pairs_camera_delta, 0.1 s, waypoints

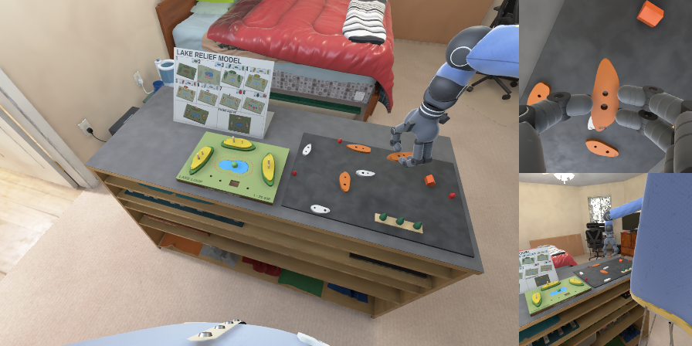R 479 -58 828, 0 62 78, 20 76 -61, 27, tips 0 -26 159, 15 23 160, -15 23 160. Base. Camera 719, -1 -63 -78

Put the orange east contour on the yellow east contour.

position x=-80 y=+0 z=+0 rotation rx=+0.0 ry=+10.7 rz=+14.0 grip=-15 thumb thumb_x=+0 thumb_y=+6 thumb_z=-2 index index_x=+0 index_y=-4 index_z=-1 middle middle_x=+0 middle_y=-5 middle_z=-2 | base forward=+0 left=+1 turn_left=+0.0
